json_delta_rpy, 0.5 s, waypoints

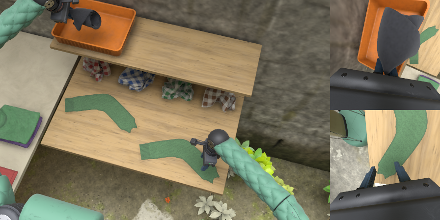R 587 -328 100, -15 16 -98, 97 23 -11, 53. L 896 328 509, 43 -19 -88, -90 -9 -42, 9. Base. Camera -19 -317 1705, 45 12 -89, 28 -96 1

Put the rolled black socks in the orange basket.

{"right": {"position": {"x": 0.5, "y": -23.0, "z": -12.1}, "rotation": {"roll": -5.5, "pitch": -6.2, "yaw": 30.4}}, "left": {"position": {"x": 44.3, "y": 16.0, "z": -18.9}, "rotation": {"roll": -0.1, "pitch": 1.0, "yaw": -0.4}, "grip": 0.05}}
